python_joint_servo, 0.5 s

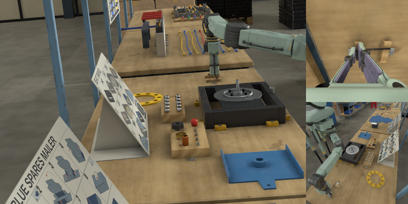R joints 32 98 94 54 82 91 96, 572 -576 31, 0 0 -100, 4 100 0, 6. Torso joints 618. Base. Camera 796 1758 614, 4 -96 -29, -100 -1 -9
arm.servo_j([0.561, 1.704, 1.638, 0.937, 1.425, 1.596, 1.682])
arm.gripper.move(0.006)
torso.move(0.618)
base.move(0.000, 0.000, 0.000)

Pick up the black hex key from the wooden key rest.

arm.servo_j([0.495, 1.718, 1.604, 1.032, 1.422, 1.542, 1.650])
arm.gripper.move(0.000)
